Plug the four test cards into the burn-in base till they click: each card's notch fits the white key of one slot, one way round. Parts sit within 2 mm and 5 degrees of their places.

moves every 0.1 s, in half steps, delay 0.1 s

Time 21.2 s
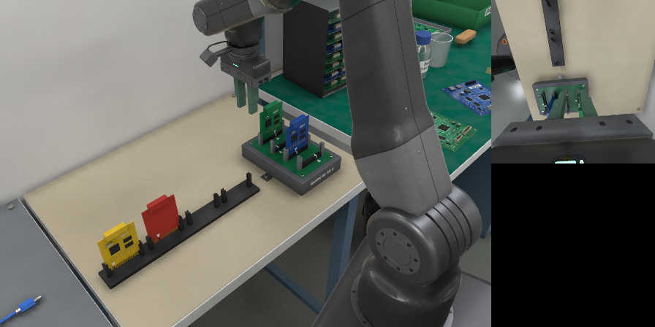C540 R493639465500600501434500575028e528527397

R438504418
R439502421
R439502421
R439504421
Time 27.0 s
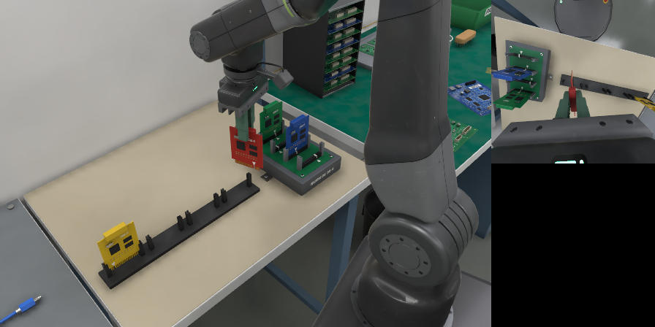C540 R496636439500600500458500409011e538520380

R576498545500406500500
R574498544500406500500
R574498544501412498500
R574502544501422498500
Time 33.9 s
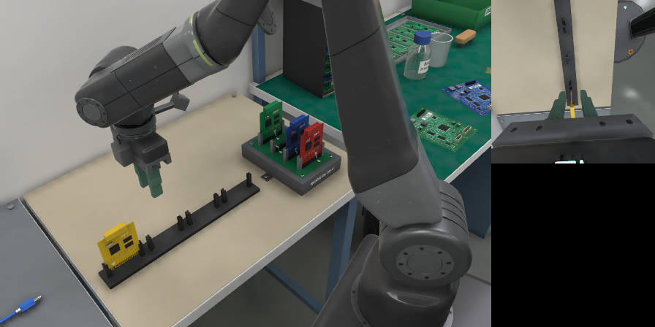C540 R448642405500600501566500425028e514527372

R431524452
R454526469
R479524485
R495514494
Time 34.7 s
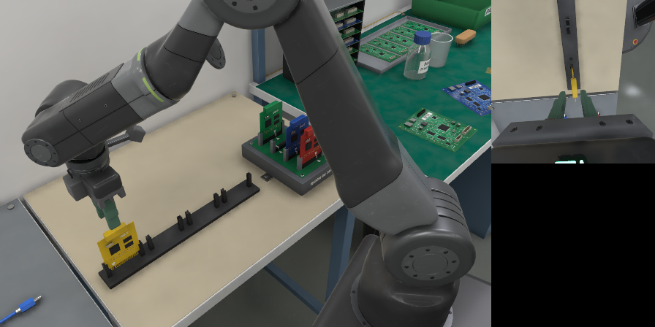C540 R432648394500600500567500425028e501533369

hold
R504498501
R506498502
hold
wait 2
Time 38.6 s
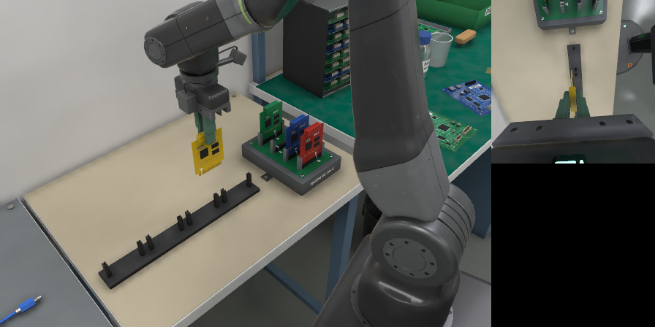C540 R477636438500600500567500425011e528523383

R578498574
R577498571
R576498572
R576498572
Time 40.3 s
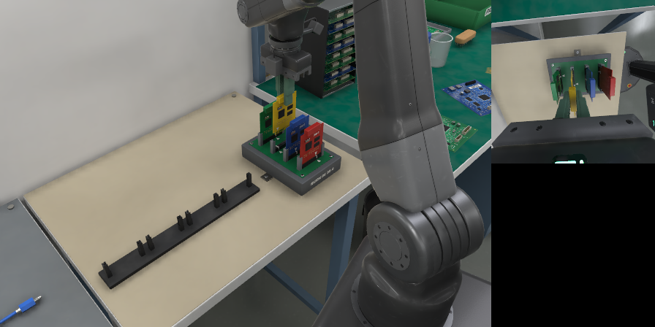C540 R517642477500600500567500425011e536528405

R500526497
R500528497
R500528497
R501526498
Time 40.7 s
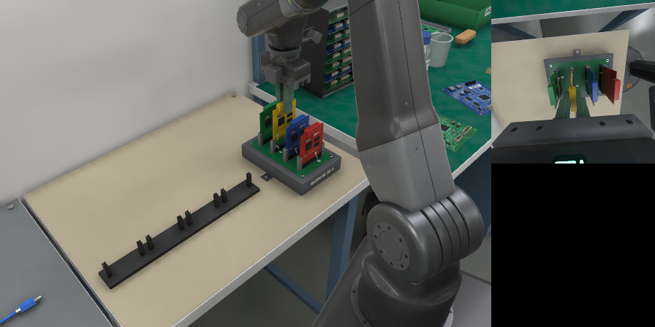C540 R516647477501600499567499425011e534530408

R501524498
R500518497
R500518497
R500520497
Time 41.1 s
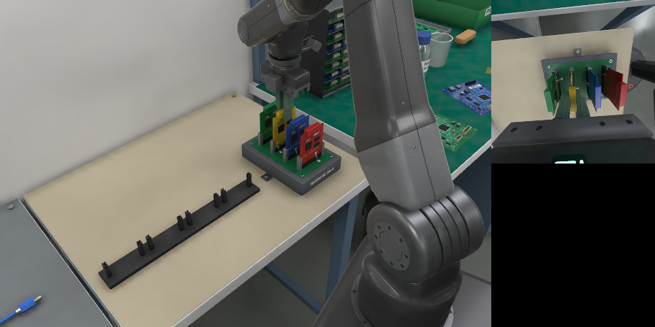C540 R516652477500600499567499425011e533532410

R501520498
R501518498
hold
hold
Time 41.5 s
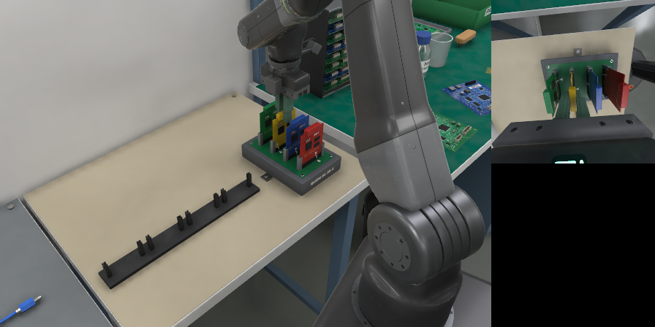C540 R516653477500600500567499425011e532532411

R501506498
R501496498
R501494498
hold
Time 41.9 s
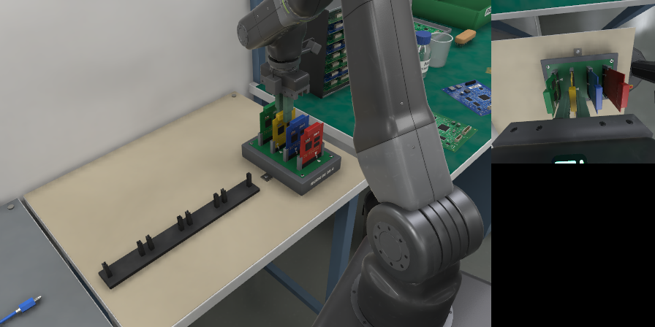C540 R516653477501600499567499425011e532532411

hold
R501496498500500500517
R501498498
hold
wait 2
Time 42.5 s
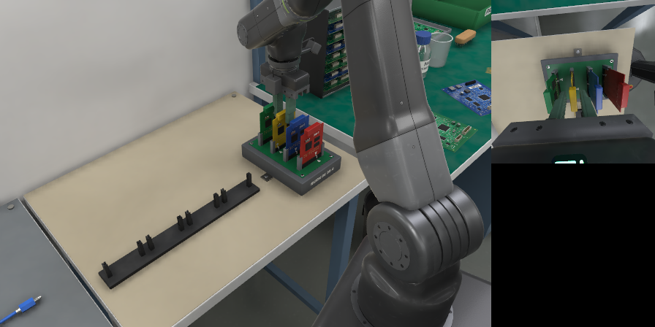C540 R516653477501600499567499425026e532532411

R501500496
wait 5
R499498494
hold
hold
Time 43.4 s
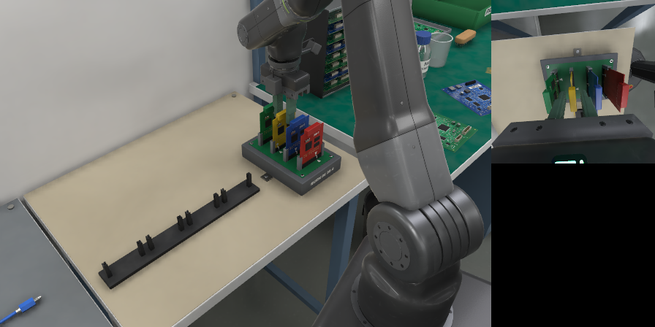C540 R516653477501600499567499425028e532532411

hold
R500484497
R500464497
R501436498
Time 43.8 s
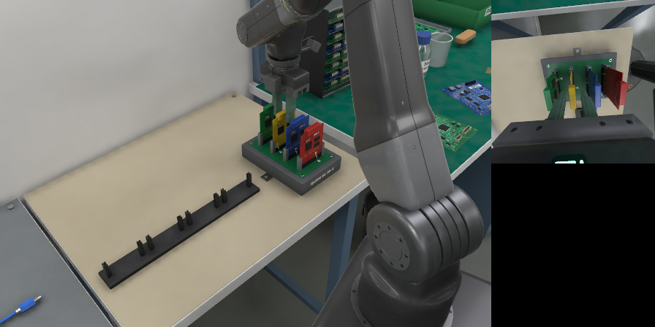C540 R516651476501600499567499425028e533531410

R501416498
R501412496
R500420497
R501442498
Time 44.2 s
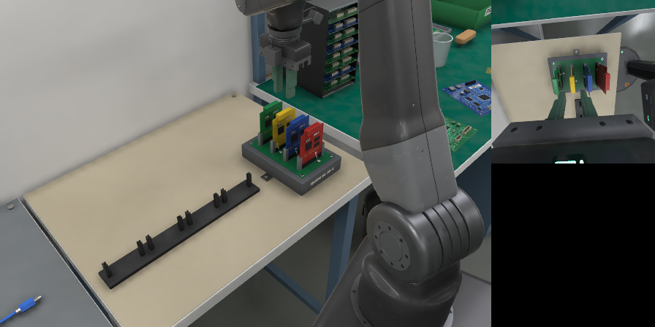C540 R516633476501600499567499425028e537527402

R501466498
R500486497
R500496497
hold
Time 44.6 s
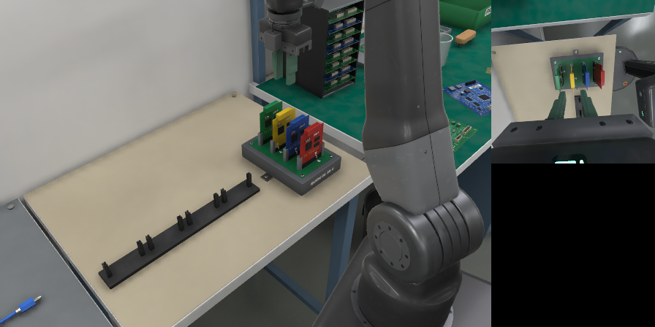C540 R516627476501600499567499425028e539525398

R501498498
hold
hold
hold
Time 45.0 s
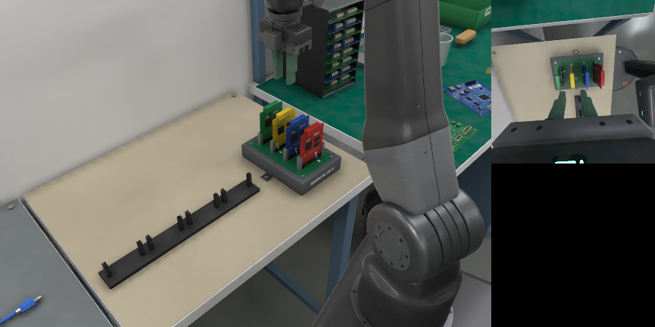C540 R516627476501600499567499425028e539525398

hold
hold
hold
hold
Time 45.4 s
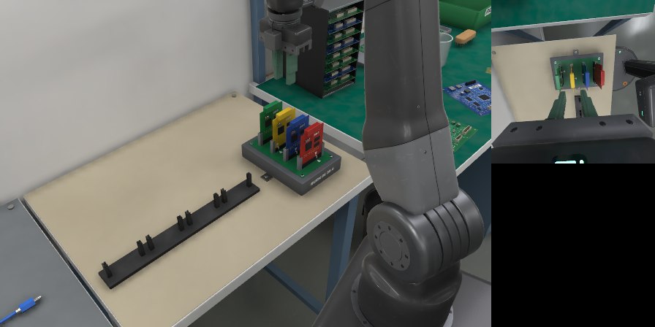C540 R516627476501600499566499425028e539525398

done
